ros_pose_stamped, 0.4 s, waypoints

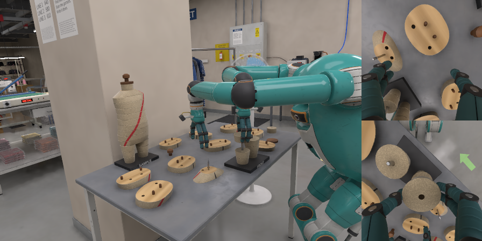R 393 32 859, 2 1 -100, -13 99 0, 60, tips 0 -40 145, 12 36 146, -12 37 147. L 586 0 836, 1 0 -100, 41 -91 0, 120, tips 0 69 146, 12 -68 147, -12 -67 147. Base. Camera 534 1041 1195, 12 -96 -24, -99 -10 -7
right_pose: {position: {x: 0.3935, y: 0.0317, z: 0.8593}, orientation: {x: -0.063, y: 0.998, z: 0.002, w: 0.008}}
right_gripper: {position: 0.0596}
right_thumb: {thumb_x: 0.0000, thumb_y: -0.0401, thumb_z: 0.1453}
right_index: {index_x: 0.0115, index_y: 0.0359, index_z: 0.1464}
right_middle: {middle_x: -0.0115, middle_y: 0.0372, middle_z: 0.1466}
left_pose: {position: {x: 0.5862, y: 0.0004, z: 0.8359}, orientation: {x: 0.978, y: 0.210, z: 0.003, w: 0.001}}
left_gripper: {position: 0.1196}
left_thumb: {thumb_x: 0.0000, thumb_y: 0.0689, thumb_z: 0.1455}
left_index: {index_x: 0.0115, index_y: -0.0683, index_z: 0.1468}
left_middle: {middle_x: -0.0115, middle_y: -0.0672, middle_z: 0.1470}
base: {forward: 0.0000, left: 0.0000, turn_left: 0.000}

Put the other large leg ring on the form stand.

right_pose: {position: {x: 0.3944, y: 0.0320, z: 0.8159}, orientation: {x: -0.064, y: 0.998, z: 0.003, w: 0.008}}
right_gripper: {position: 0.0448}
right_thumb: {thumb_x: 0.0000, thumb_y: -0.0227, thumb_z: 0.1425}
right_index: {index_x: 0.0115, index_y: 0.0223, index_z: 0.1445}
right_middle: {middle_x: -0.0115, middle_y: 0.0226, middle_z: 0.1445}
left_pose: {position: {x: 0.5862, y: 0.0003, z: 0.8358}, orientation: {x: 0.978, y: 0.210, z: 0.003, w: 0.001}}
left_gripper: {position: 0.1203}
left_index: {index_x: 0.0115, index_y: -0.0683, index_z: 0.1469}
left_middle: {middle_x: -0.0115, middle_y: -0.0676, middle_z: 0.1469}
